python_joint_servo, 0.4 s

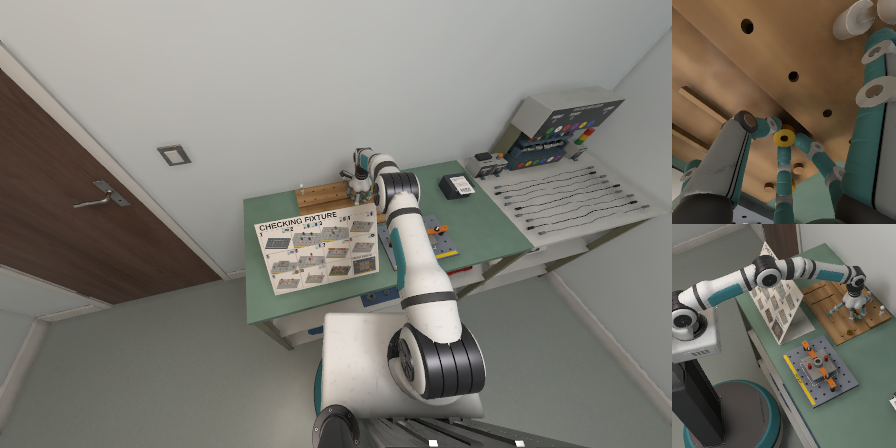R joints -6 74 46 0 60 90, 778 76 27, 0 0 -100, 11 -99 0, 24, tips 0 -18 146, 111 -36 130, 12 17 146, -12 17 146, -110 -36 132. Torso joints 774. Base. Camera 18 188 860, 59 0 -81, 0 -100 0
arm.servo_j([-0.104, 1.292, 0.807, 0.000, 1.041, 1.567])
arm.gripper.move(0.024)
arm.move_thumb(0.000, -0.018, 0.146)
arm.move_index(0.111, -0.036, 0.130)
arm.move_middle(0.012, 0.017, 0.146)
arm.move_ring(-0.012, 0.017, 0.146)
arm.move_little(-0.110, -0.036, 0.132)
torso.move(0.774)
base.move(0.000, 0.000, 0.000)

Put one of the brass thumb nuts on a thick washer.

arm.servo_j([-0.101, 1.231, 0.877, 0.000, 1.031, 1.564])
arm.gripper.move(0.008)
arm.move_thumb(0.000, -0.007, 0.140)
arm.move_index(0.101, -0.033, 0.138)
arm.move_middle(0.005, 0.006, 0.140)
arm.move_ring(-0.005, 0.007, 0.141)
arm.move_little(-0.101, -0.033, 0.139)
